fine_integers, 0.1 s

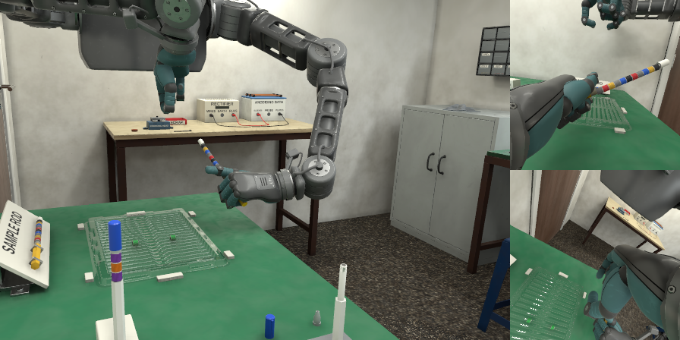R 443 -41 235, 1 -1 -100, -99 12 -1, 16, tips 17 25 106, 17 69 108, 6 44 75, -10 40 66. L 430 64 48, -59 -55 -59, -35 83 -43, 0, tips 54 -100 78, 23 -47 56, 5 -45 53, -12 -43 47. Base. Camera 1255 -224 328, -88 40 -23, 41 91 3
44328,-4093,23485,20885,-23467,259,1636,1721,2490,10639,1695,6885,10800,570,4366,7471,-1036,3968,6566,43016,6388,4780,2174,-22905,7112,0,5422,-10012,7793,2293,-4661,5622,534,-4474,5292,-1213,-4250,4709,0,0,0

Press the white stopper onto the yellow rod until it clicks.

44267,-4167,23481,20881,-23457,257,1631,1713,2483,10633,1646,6875,10782,567,4381,7477,-1039,3974,6569,44622,6477,2966,564,-25429,7908,0,5423,-9977,7821,2316,-4941,5487,532,-4796,5201,-1240,-4502,4636,4,0,0
